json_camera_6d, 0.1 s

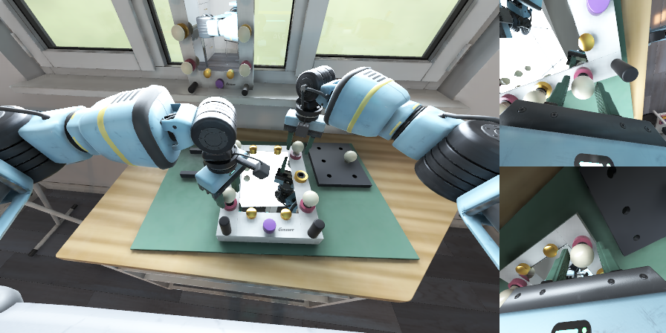R 163 -63 564, 1 68 74, 92 28 -27, 51. L -55 73 427, 0 67 74, -58 60 -55, 47. Base. Camera 459, 0 -67 -74
{"right": {"position": [0.163, -0.063, 0.564], "rotation": [0.385, -0.681, 0.623, 0.923, 0.279, -0.265], "gripper": 0.051}, "left": {"position": [-0.055, 0.073, 0.427], "rotation": [0.816, 0.425, -0.392, -0.578, 0.605, -0.547], "gripper": 0.047}, "base": [0.000, 0.000, 0.000]}

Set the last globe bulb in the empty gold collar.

{"right": {"position": [0.162, -0.070, 0.557], "rotation": [0.383, -0.683, 0.623, 0.924, 0.278, -0.263], "gripper": 0.051}, "left": {"position": [-0.055, 0.074, 0.426], "rotation": [0.935, 0.260, -0.242, -0.356, 0.693, -0.628], "gripper": 0.035}, "base": [0.000, 0.000, 0.000]}
